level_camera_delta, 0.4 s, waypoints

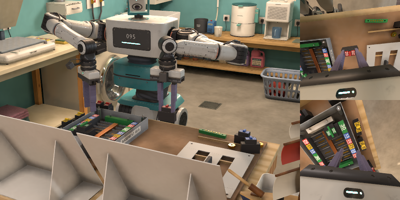R -259 631 1668, 0 100 -1, -51 1 86, 53. L 66 601 1566, 1 100 -1, 91 -1 -42, 41. Base. Camera 749, 0 34 94, 100 1 0

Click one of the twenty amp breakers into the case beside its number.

R512507615500565500507 L403499529501502501490
